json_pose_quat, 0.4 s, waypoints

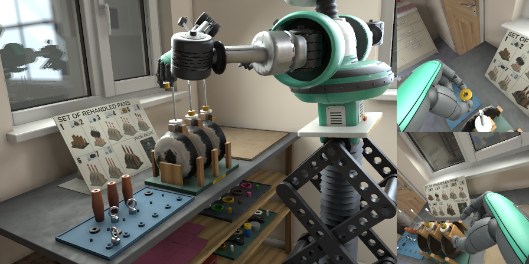R 389 -182 383, 1 88 -47, 100 -2 0, 21, tips 14 22 125, 15 72 126, 6 43 74, -10 40 66, -22 39 59. L 462 244 362, 41 -11 -90, -28 -96 -1, 10, tips 15 -29 124, 16 -62 126, 7 -45 63, -10 -43 56, -22 -42 51. Base. Camera -275 1145 490, 55 -80 -25, -83 -56 -6
{"right": {"position": [0.389, -0.182, 0.383], "rotation": [0.359, -0.611, -0.603, -0.366], "gripper": 0.021, "thumb": [0.014, 0.022, 0.125], "index": [0.015, 0.072, 0.126], "middle": [0.006, 0.043, 0.074], "ring": [-0.010, 0.040, 0.066], "little": [-0.022, 0.039, 0.059]}, "left": {"position": [0.462, 0.244, 0.362], "rotation": [0.028, 0.966, -0.141, 0.216], "gripper": 0.010, "thumb": [0.015, -0.029, 0.124], "index": [0.016, -0.062, 0.126], "middle": [0.007, -0.045, 0.063], "ring": [-0.010, -0.043, 0.056], "little": [-0.022, -0.042, 0.051]}, "base": [0.000, 0.000, 0.000]}

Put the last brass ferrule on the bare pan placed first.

{"right": {"position": [0.389, -0.183, 0.383], "rotation": [0.359, -0.612, -0.604, -0.364], "little": [-0.021, 0.040, 0.059]}, "left": {"position": [0.467, 0.204, 0.382], "rotation": [0.039, 0.960, -0.176, 0.216], "gripper": 0.000, "thumb": [0.016, -0.036, 0.122], "index": [0.016, -0.054, 0.124], "middle": [0.007, -0.045, 0.064], "ring": [-0.010, -0.042, 0.057], "little": [-0.021, -0.041, 0.052]}}
